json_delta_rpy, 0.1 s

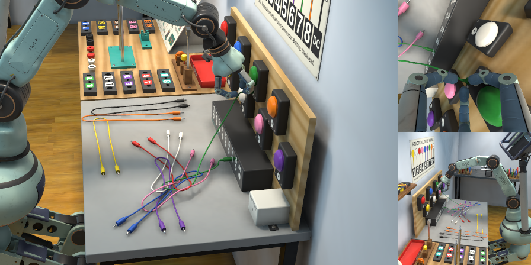R 630 -73 236, 48 1 -88, 88 1 48, 21, tips 0 -22 133, 15 8 132, -15 8 132. Base. Camera 202 -1495 988, 18 84 -52, 98 -19 4

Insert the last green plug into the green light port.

{"arm": {"position": {"x": -0.4, "y": -0.2, "z": 1.9}, "grip": 0.25, "index": {"index_x": -3.3, "index_y": -2.6, "index_z": 2.8}, "middle": {"middle_x": 4.1, "middle_y": -2.7, "middle_z": 2.9}}}
